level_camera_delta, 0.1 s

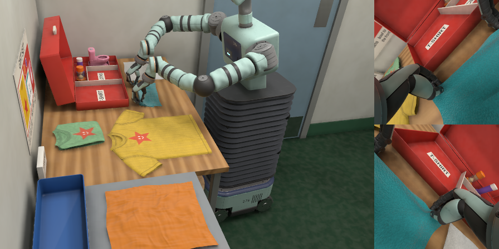R -211 871 1702, 17 98 5, -95 18 -27, 0, tips 13 38 102, 19 46 105, 3 47 104. L -161 871 1526, 17 99 5, 95 -17 27, 1, tips 13 -37 102, 17 -49 105, 3 -51 104. Base. Camera 1671, 4 55 84, 100 -7 0

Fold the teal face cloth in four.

R500500500500500500500t502513494i498488495m500498499 L500500500500500500499t500493497i500506497m500502500 B500500500
